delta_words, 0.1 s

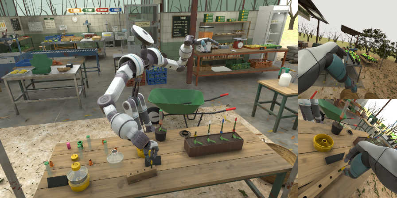R -5 887 980, 0 100 0, 64 0 77, 24, tips 22 36 154, 34 80 154, 9 80 154. L 633 327 1938, 59 55 -59, -81 44 -39, 119, tips 21 13 152, 30 -130 154, 6 -130 154. Base. Camera 1041, -1 42 91, 100 2 0

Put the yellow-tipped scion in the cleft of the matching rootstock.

R right 2 down 21 away 1 tipleft 1 close 1t500500500i500501500m500501500 L right 0 B500500500
